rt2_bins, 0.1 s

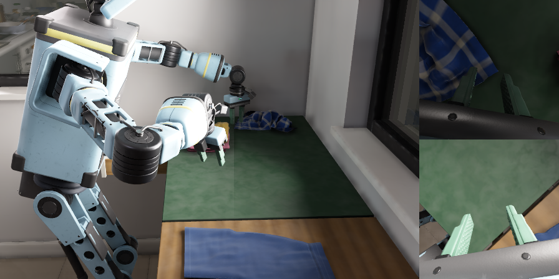R 388 -173 970, 22 36 -91, 85 -53 0, 50. L 531 513 841, 1 -1 -100, -86 -52 0, 37. Base. Camera 328 -1394 1533, 4 92 -38, 100 -4 0

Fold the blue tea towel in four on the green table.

0 128 128 128 128 128 128 138 128 128 121 127 129 127 170 128 128 128
